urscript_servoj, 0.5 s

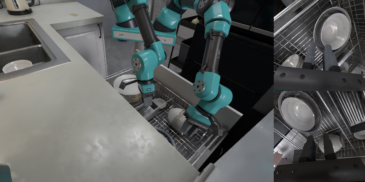R joints -23 73 76 -32 25 118, 741 104 231, 22 20 -96, -90 -33 -28, 20. L joints 10 72 57 12 32 -16, 828 291 185, 36 -37 -86, 3 -92 40, 20. Camera 1197 105 708, -73 -8 -68, -16 98 6
servoj([-0.4057, 1.2823, 1.3336, -0.5538, 0.4313, 2.0624]) # right
rq_move(201) # right
servoj([0.1689, 1.2495, 0.9918, 0.2049, 0.5574, -0.2866]) # left
rq_move(201) # left

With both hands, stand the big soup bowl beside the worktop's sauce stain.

servoj([-0.3717, 1.4768, 1.1508, -0.5818, 0.4030, 2.0805]) # right
servoj([0.1843, 1.4076, 0.8124, 0.2264, 0.5784, -0.3094]) # left
